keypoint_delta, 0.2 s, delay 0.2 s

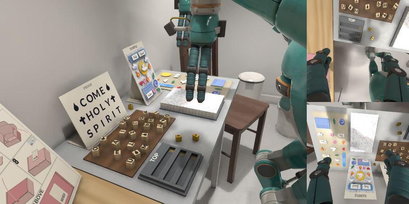R 116 179 830, 0 100 0, -34 0 -94, 126, tips 0 -75 146, 12 74 147, -12 74 147. L 101 199 466, 0 100 0, 34 0 94, 126, tips 0 75 145, 12 -74 147, -12 -74 147. Base. Camera 1223, -2 47 88, 100 4 0

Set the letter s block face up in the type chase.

R501500500 L501500500 B519503416
